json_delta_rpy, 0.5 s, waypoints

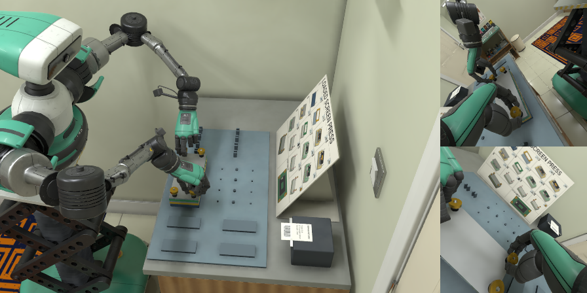R 479 -32 77, -2 1 -100, 98 19 -2, 18, tips 16 31 124, 24 62 125, 6 65 126, -10 42 56, -22 41 51. L 419 154 79, -1 1 -100, -2 100 1, 19, tips 16 -30 124, 24 -63 126, 6 -64 125, -10 -43 56, -22 -41 51. Base. Camera 680 -966 1080, -9 75 -66, 99 10 -2

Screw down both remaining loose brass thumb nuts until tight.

{"right": {"position": {"x": 1.4, "y": -2.9, "z": 0.3}, "rotation": {"roll": -1.0, "pitch": -0.8, "yaw": -62.5}, "grip": 0.02, "thumb": {"thumb_x": -2.0, "thumb_y": 7.2, "thumb_z": -2.0}, "index": {"index_x": -1.7, "index_y": -6.0, "index_z": -1.2}, "middle": {"middle_x": 0.2, "middle_y": -7.2, "middle_z": -2.4}, "ring": {"ring_x": -0.1, "ring_y": -0.5, "ring_z": 0.5}, "little": {"little_x": 0.6, "little_y": -0.8, "little_z": 0.6}}, "left": {"position": {"x": -0.7, "y": -2.0, "z": -0.2}, "rotation": {"roll": -0.6, "pitch": 0.2, "yaw": -62.5}, "grip": 0.04, "thumb": {"thumb_x": 1.2, "thumb_y": -11.0, "thumb_z": -3.2}, "index": {"index_x": -0.9, "index_y": 5.6, "index_z": -1.9}, "middle": {"middle_x": 0.0, "middle_y": 3.8, "middle_z": -1.9}, "ring": {"ring_x": -0.1, "ring_y": -0.3, "ring_z": -0.1}, "little": {"little_x": 0.7, "little_y": 0.8, "little_z": 0.4}}, "base": {"forward": -0.1, "left": -0.1, "turn_left": 0.0}}
